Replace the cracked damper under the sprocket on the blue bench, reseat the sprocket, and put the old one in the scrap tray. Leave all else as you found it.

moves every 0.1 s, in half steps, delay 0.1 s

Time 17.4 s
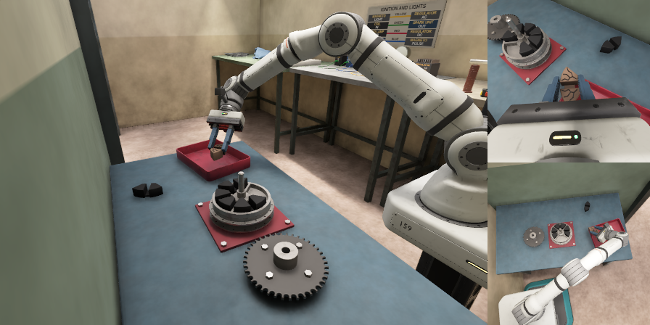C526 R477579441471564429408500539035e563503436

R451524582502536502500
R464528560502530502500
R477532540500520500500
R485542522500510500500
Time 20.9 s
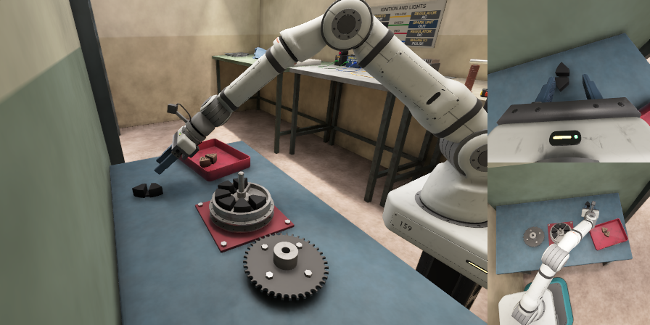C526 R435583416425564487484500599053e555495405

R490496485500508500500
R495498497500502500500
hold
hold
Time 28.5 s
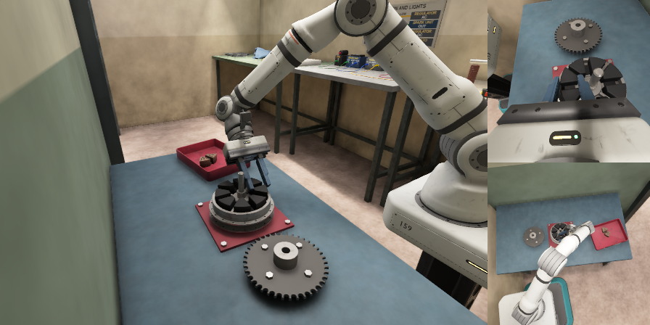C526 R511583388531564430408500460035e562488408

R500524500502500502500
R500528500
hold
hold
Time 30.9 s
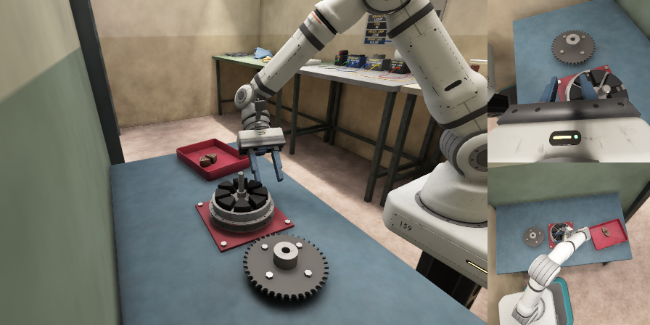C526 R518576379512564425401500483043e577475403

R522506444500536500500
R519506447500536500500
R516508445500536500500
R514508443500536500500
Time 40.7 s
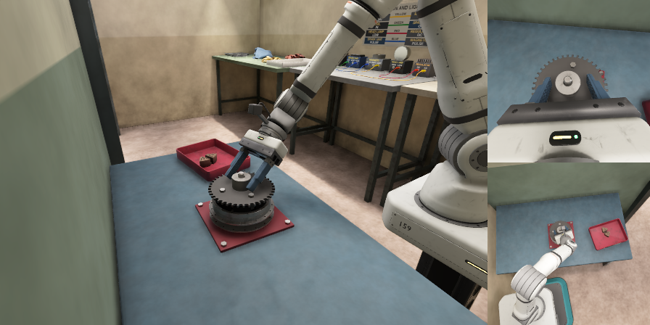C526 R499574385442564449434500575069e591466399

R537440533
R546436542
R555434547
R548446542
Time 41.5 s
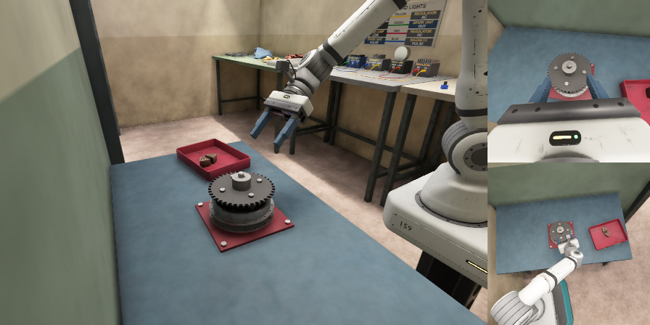C526 R513556398443564449434500575069e612459397

hold
hold
hold
hold
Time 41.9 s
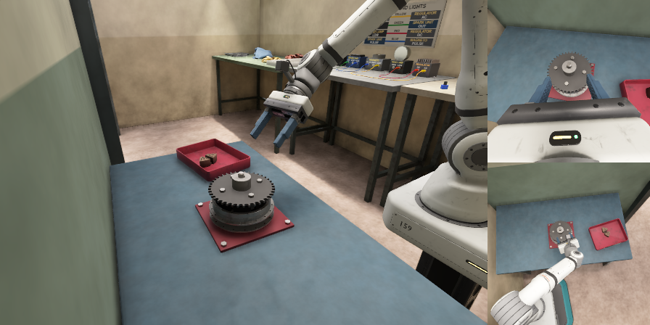C526 R513556398443564449434500575069e612459397

hold
hold
hold
hold
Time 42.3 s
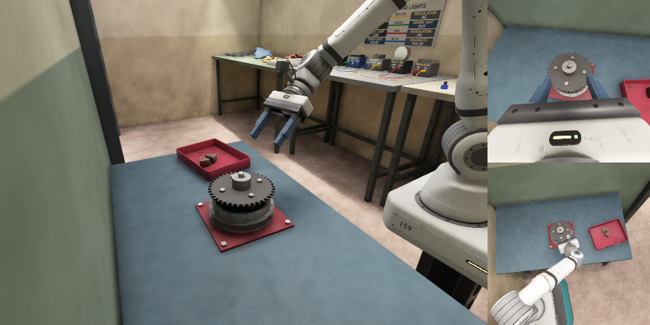C526 R513556398443564449434500575069e612459397

done
